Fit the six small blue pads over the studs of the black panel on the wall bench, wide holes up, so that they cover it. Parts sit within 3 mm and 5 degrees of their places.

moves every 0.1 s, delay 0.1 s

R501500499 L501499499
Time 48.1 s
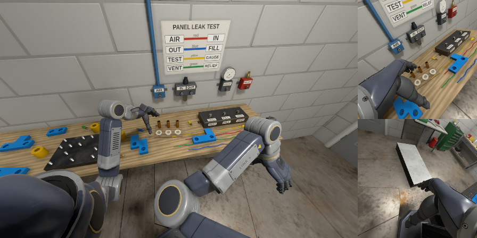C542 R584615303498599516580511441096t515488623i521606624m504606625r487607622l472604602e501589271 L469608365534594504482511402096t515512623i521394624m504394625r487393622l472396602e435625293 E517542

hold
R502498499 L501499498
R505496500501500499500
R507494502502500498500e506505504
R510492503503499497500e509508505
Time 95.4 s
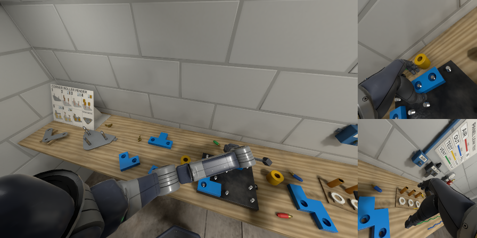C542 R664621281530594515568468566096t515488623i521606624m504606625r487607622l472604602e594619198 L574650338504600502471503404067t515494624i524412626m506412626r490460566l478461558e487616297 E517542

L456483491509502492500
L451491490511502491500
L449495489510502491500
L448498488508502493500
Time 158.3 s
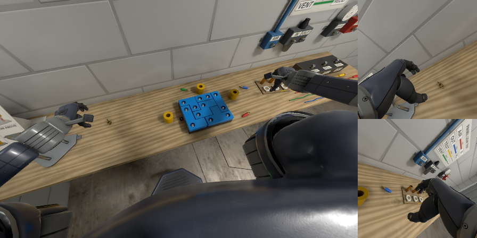C560 R629615373520594527533467589068t515505625i524588626m507588626r490540566l478539559e620536269 L394617321487595527540530413067t515494624i524413626m506412626r490460566l478461560e375564214 E483560

L461498484500497505500
L465498486500497504500e506491483
L475498490500498503500e504492490
L489499495e501495495
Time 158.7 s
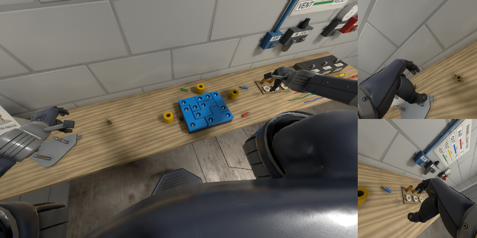C560 R629616373520594527533467589068t515505625i524588626m507588626r490540566l478539559e621537269 L376616314478594525542532415067t515494624i524413626m506412626r490460566l478461560e378560204 E483560

hold
hold
hold
hold
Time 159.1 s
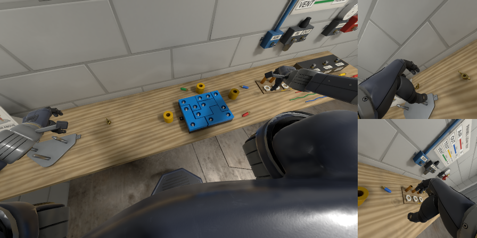C560 R629614373520594527533467589068t515505625i524588626m507588626r490540566l478539559e620535269 L373615313477594525542533415067t515494624i524413626m506412626r490460566l478461560e378557203 E483560

hold
hold
L500500499
hold
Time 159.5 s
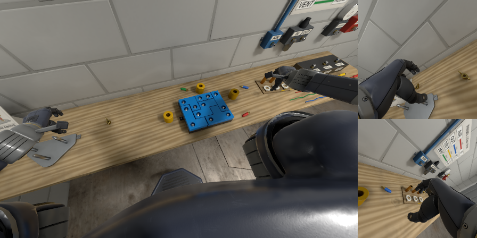C560 R629614373520594527533467589068t515505625i524588626m507588626r490540566l478539559e620535269 L374615313477594525542533415067t515494624i524413626m506412626r490460566l478461560e378557203 E483560

L500500499
hold
hold
hold
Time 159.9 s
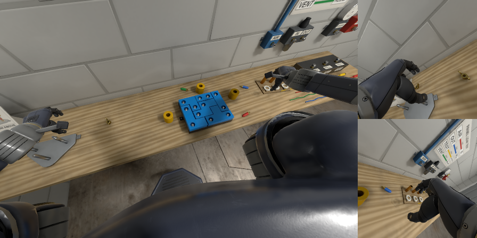C560 R629614373520594527533467589068t515505625i524588626m507588626r490540566l478539559e620535269 L374615313477594525542533415067t515494624i524413626m506412626r490460566l478461560e378557203 E483560

done
